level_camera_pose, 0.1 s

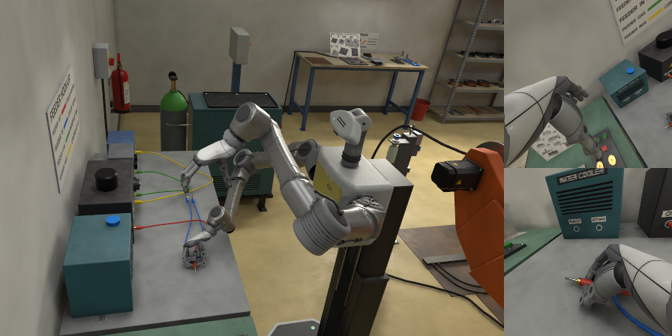R -124 1153 1226, 10 73 -67, -98 -5 -20, 1, tips 18 37 122, 20 62 123, 7 47 77, -11 44 68. L -71 613 993, 0 100 0, 97 0 23, 104, tips 9 10 133, 25 -112 135, 6 -113 135, -11 -113 131. Base. Camera 2019, 5 48 87, 100 -9 0
R469788556510573433402495480001t500500500i500500500m500500500r500500500 L482653498500600500597500523104t500500500i500500500m500500500r500500500 B500500500

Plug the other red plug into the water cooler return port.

R469785556510573432402495480000t503524490i504478486m500500498r500500497
